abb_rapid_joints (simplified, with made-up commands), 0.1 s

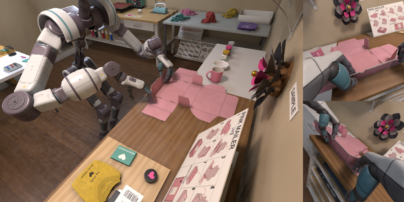R joints 67 62 -54 134 38 -67 47, 592 -175 37, 8 4 -100, 93 35 9, 80, tips 22 8 153, 30 108 155, 6 108 154. L joints 50 30 -28 126 30 -85 50, 645 66 36, 0 -34 -94, -100 3 -2, 0, tips 22 -48 152, 29 -65 154, 6 -68 154. Torso joints 435. Base. Camera 1052 -806 698, -38 64 -67, 88 47 -6
T_ROB_R: MoveAbsJ [66.6,62.1,-53.7,134.2,37.7,-66.6,47.4], v10, fine, tool0;
T_ROB_R: g_MoveTo 80.0;
T_ROB_R: Set_thumb [21.6,7.7,153.0];
T_ROB_R: Set_index [29.8,108.1,154.6];
T_ROB_R: Set_middle [5.7,108.2,154.5];
T_ROB_L: MoveAbsJ [49.7,29.7,-28.1,126.0,29.6,-85.0,49.7], v10, fine, tool0;
T_ROB_L: g_MoveTo 0.0;
T_ROB_L: Set_thumb [21.7,-47.8,152.0];
T_ROB_L: Set_index [28.7,-65.5,153.9];
T_ROB_L: Set_middle [6.0,-68.5,153.6];
Set_torso [435.1];
Set_base [0.0,0.0,0.0];

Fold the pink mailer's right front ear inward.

T_ROB_R: MoveAbsJ [68.3,60.0,-52.7,130.5,41.9,-65.1,46.2], v200, fine, tool0;
T_ROB_R: g_MoveTo 80.4;
T_ROB_R: Set_thumb [21.7,7.5,153.0];
T_ROB_R: Set_index [29.8,108.3,154.6];
T_ROB_R: Set_middle [5.7,108.6,154.5];
T_ROB_L: MoveAbsJ [49.5,29.7,-28.2,125.7,29.6,-84.9,49.6], v20, fine, tool0;
T_ROB_L: Set_thumb [24.4,-68.9,143.2];
T_ROB_L: Set_index [28.6,-50.2,147.5];
T_ROB_L: Set_middle [6.8,-62.0,150.5];
Set_base [0.1,0.0,0.0];
